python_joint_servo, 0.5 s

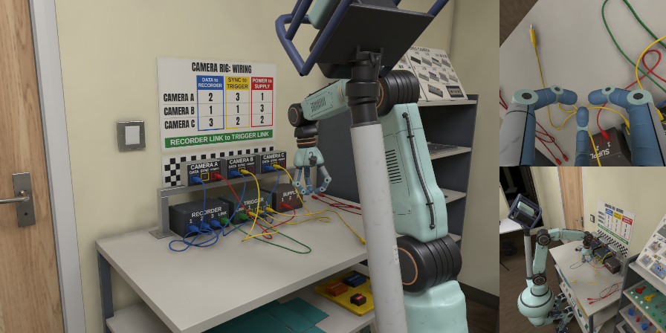R joints 13 -1 95 -1 80 -36, 383 -94 978, -14 -4 -99, 91 39 -15, 18, tips 0 -17 132, 15 9 133, -15 8 133. Torso joints 91. Base. Camera -403 773 1296, 77 -61 -20, -62 -79 0
arm.servo_j([0.220, -0.013, 1.666, -0.024, 1.400, -0.621])
arm.gripper.move(0.018)
arm.move_thumb(0.000, -0.017, 0.132)
arm.move_index(0.015, 0.009, 0.133)
arm.move_middle(-0.015, 0.008, 0.133)
torso.move(0.091)
base.move(0.000, 0.000, 0.000)

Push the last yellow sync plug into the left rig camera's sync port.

arm.servo_j([0.426, 0.075, 1.688, 0.064, 1.555, -1.402])
arm.gripper.move(0.019)
arm.move_index(0.015, 0.009, 0.132)
arm.move_middle(-0.014, 0.008, 0.132)
